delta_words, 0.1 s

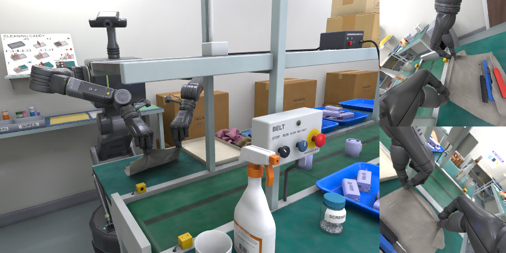R -182 357 941, 2 100 -1, 70 -2 -71, 0, tips 15 40 126, 24 49 125, 9 51 127, -10 43 56, -22 42 51. L -63 354 1009, -1 100 -2, 42 2 91, 0, tips 15 -39 126, 24 -47 125, 8 -48 126, -11 -43 56, -22 -42 51. Base. Camera 461, -1 27 96, 100 5 0

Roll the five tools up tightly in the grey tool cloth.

R left 6 up 10 away 10 ccw 2t502525491i497490495m497488493r499500501l501499501 L left 6 up 11 away 12 ccw 1t502478492i497508497m497510494r500500500l501501500 B500500500
